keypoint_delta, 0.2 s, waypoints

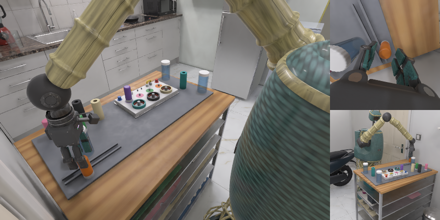R -271 438 356, 0 100 0, 15 0 -99, 50. Base. Camera 546, -1 60 80, 100 2 0

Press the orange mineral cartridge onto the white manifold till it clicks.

R500520500 B500500500
